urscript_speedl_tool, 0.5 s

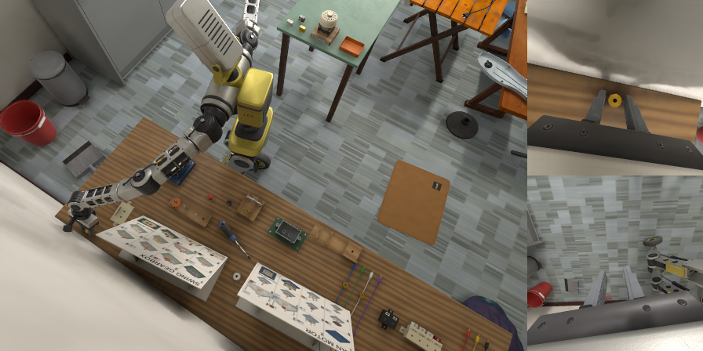R -300 1233 1284, 0 100 0, 93 0 -36, 30. L -717 1375 290, -21 91 -34, -85 0 53, 33. Base. Camera 1394, 3 93 37, 100 -3 0

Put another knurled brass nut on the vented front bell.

speedl(in_tool([0.000, 0.000, 0.000, 0.00, 0.00, 0.00]), a=5) # right
rq_move(185) # right
speedl(in_tool([0.000, 0.000, 0.002, 0.00, 0.00, 0.00]), a=5) # left
rq_move(255) # left
set_base([0.000, 0.000, 0.000])
